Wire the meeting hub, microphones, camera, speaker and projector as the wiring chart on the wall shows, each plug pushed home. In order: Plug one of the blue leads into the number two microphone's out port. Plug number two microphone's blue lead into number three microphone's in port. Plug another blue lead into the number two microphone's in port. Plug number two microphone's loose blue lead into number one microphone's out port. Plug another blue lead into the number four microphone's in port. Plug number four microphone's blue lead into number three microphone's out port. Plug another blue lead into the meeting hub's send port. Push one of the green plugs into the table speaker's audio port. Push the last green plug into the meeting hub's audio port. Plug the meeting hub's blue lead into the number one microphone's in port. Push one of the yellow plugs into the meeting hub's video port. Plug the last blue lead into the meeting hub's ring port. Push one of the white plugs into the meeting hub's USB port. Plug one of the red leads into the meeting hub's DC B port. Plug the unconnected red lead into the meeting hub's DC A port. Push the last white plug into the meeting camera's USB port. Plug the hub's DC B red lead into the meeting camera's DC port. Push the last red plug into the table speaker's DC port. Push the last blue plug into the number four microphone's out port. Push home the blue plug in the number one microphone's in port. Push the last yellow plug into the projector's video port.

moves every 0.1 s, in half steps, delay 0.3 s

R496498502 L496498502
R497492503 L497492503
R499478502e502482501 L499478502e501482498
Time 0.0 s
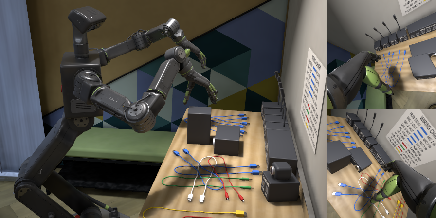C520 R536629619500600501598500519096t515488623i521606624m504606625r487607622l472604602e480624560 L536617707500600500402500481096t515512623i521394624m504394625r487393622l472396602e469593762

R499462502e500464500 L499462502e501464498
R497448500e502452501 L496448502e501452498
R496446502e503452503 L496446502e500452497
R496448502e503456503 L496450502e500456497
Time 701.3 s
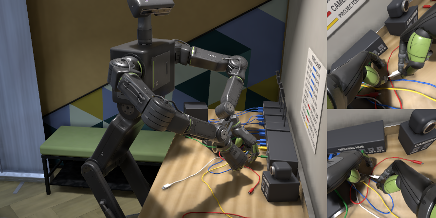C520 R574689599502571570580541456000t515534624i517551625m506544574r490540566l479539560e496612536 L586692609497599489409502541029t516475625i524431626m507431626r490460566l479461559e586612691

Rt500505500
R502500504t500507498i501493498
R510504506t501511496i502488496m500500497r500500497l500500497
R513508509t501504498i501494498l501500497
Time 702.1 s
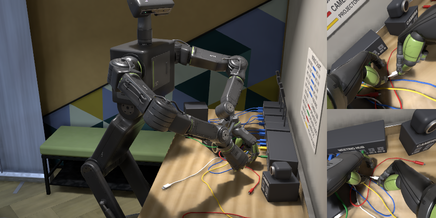C520 R576690600502571571580541456000t515540625i517550625m506544572r490540564l479540557e498613537 L586692609497599489409502541029t516475625i524431626m507431626r490460566l479461559e586612691

Rm500500503r500500502l500500502
R497502503i500503501r500500502l500499502
Rm500500502r500500502
Rt501504499
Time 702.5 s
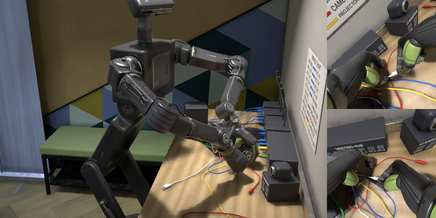C520 R576693600502571571580541456000t514538625i517548625m506544570r490541563l479540557e498615538 L586692609497599489409502541029t516475625i524431626m507431626r490460566l479461559e586612691

hold
hold
hold
hold
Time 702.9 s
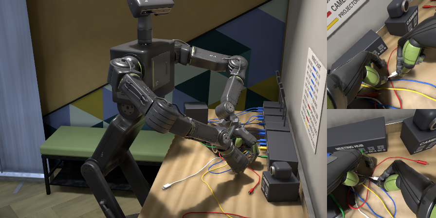C520 R576693600502571571580541456000t515538625i518549625m506544573r490540565l478539559e498615538 L586692609497599489409502541029t516475625i524431626m507431626r490460566l479461559e586612691

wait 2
Rt500504498
hold
Ri500502500
Rt500506498i500501499m500500499r500500499
Rm500500498r500500498l500500499
Rm500500497l500501498
Rr500501498
Ri500502500
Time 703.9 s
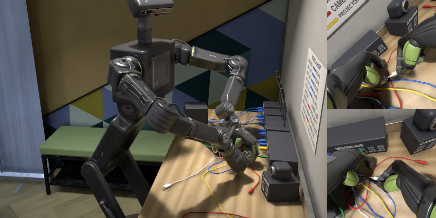C520 R576693600502571570580541456000t514537624i518548624m506544572r490540564l478539558e498615538 L586692609497599489409502541029t516475625i524431626m507431626r490460566l479461559e586612691

Rm500500499l501500499
Rt500506498i500502500r500500499
Rt500505498
Ri500503500
Ri500502500
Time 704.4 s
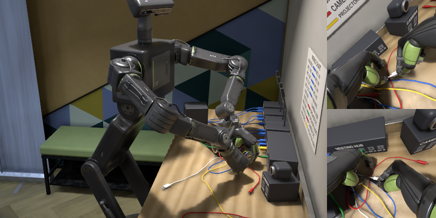C520 R576693600502571570580541456000t514537624i518548624m506544570r490541562l479540556e498615538 L586692609497599489409502541029t516475625i524431626m507431626r490460566l479461559e586612691

R497500500t500506498m500500499r500500499l500500499
R503498500
R508496497i500503500m500500499
R511496496t500505498i500503500e513490506
R511498496
R510500495i500502500
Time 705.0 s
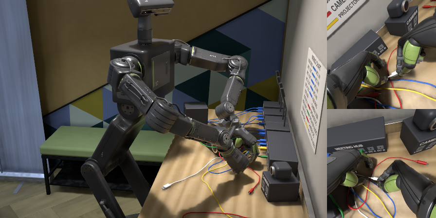C520 R577693600502571570580541456000t514537624i518548625m506544569r490541561l479540555e498615538 L586692609497599489409502541029t516475625i524431626m507431626r490460566l479461559e586612691

R508502497i500502500
R508506497
R507506498t500507498i500500499
Rt501509498i501496498m500500501
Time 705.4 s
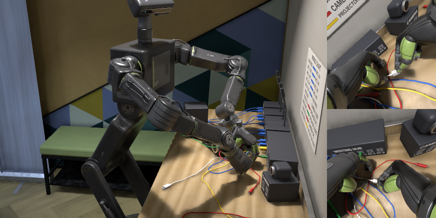C520 R580693598502571570580541456000t514537624i518548625m506544569r490541561l479540555e500614539 L586693609497599489409502541029t516475625i524431626m507431626r490460566l479461559e586612691

Rt501510498i501495498r500500501l500500501
R497500503
Rt502508498i500497498m500500501
Rt502509498r500500501
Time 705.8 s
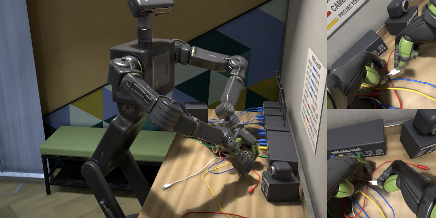C520 R581694598502571571580541456000t514540623i519546624m506544569r490541561l479540555e502614540 L586693609497599489409502541029t516475625i524431626m507431626r490460566l479461559e586612691

Ri499496498m500500501l501500501
hold
R494504500
R492506501t504511497
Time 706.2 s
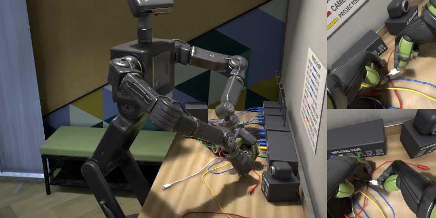C520 R581694598502571570580541456000t512539624i519546624m506544570r490541562l478540556e502614540 L586692609497599489409502541029t516475625i524431626m507431626r490460566l479461559e586612691

R493506502i501495498
Rt505512497i501494498m500500501r500500501
Rt505513496i501493497
Rt505514496i501491496m500500499r499500500
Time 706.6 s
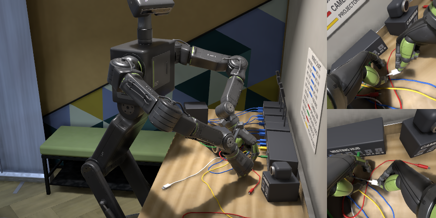C520 R580695598502571570580541456000t511539624i518546624m506544570r490541563l479540557e501614540 L586692609497599489409502541029t516475625i524431626m507431626r490460566l479461559e586612691

Rt505515496m500500499
Rt505515495i502488495r500500499l500500499
Rt505516495i502487494m500500499r500500499 L497498497t499499500i500502500m500502500
Ri500488495r500500499 L488500490500504500500
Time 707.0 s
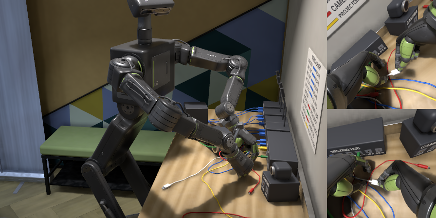C520 R580695598502571570580541456000t511541624i518548625m506544571r490541563l479540557e501615540 L586692609497599489409502541029t516475625i524431626m507431626r490460566l479461559e586612691

Rt504515495i498488495r500500499 L480504483500508497500
L477508478500510497500
Rt506500501i500503501m500500501r500500501l500500501 L477510478500510497500
Ri498503501m500500503r500500502l500499502 L483512483
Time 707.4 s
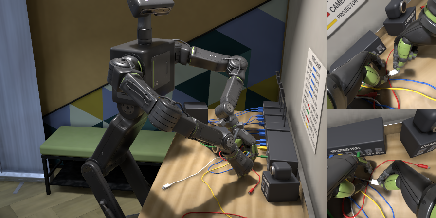C520 R580695598502571571580541456000t509543624i517548625m506544569r490541562l479540556e501615540 L585693608497599490410502543027t515474625i524433626m507432626r490460566l479461559e586612690

Rt505500500r500500503 L491514489
Rt505513496i501489496r500500501 L494514495
Rt506518494i503484494m500500498r500500498l500501499 L494512498
Rt505515495i502488495m500500497l501501498
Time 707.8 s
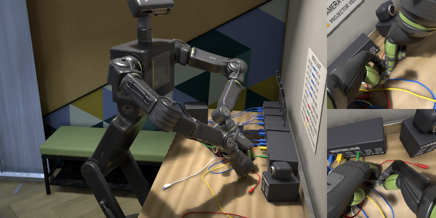C520 R580695598502571570580541456000t511541625i517551625m506544571r490541563l479539557e501615540 L581696603498599490412503547027t515474625i524433626m507433626r490460566l479461559e585615685

Rt505501500i499502501m500500498 L499502502
Ri500502501m500500501r500500501l500500501
Rt507520492i503483492m500500501r500501500l500500501 Lt501500500
Rt506514496i502489496m500500499l500500499
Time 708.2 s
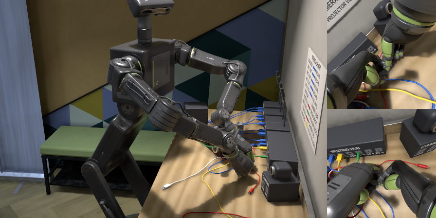C520 R580695598502571570580541456000t509543624i517548625m506544570r490540562l479540556e501615540 L581697603498599490412503547026t514474625i524433626m507433626r490460566l479461559e584616684

Rt507527488i504477488m500500498r500501498
Rt508525489m500500497r500500497l500500498 Lt501494500i500506500m500506500
Rt506500501i499503501m500500501r500499500l501500500 L499502504
Rm500500501 L500502506t501499500i500506500m500506500
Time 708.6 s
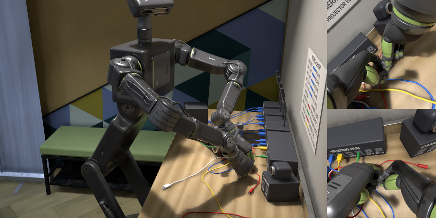C520 R580695598502571570580541456000t510543624i518548625m506544570r490541562l479540556e501615540 L581698603498599490412503547026t514474625i524433626m507433626r490460566l479461559e584616684

Rt510522489i504482489m500499500r499500500 L500502506i500506500m500506500
Rt508495502i499507502m500500501r500500501l500500501 L500502506i500501500m500506500
Rm500500503r500500503l500500502 Lm500506499
Rt511525486i505479487m500500502r500500502 Lm500506500
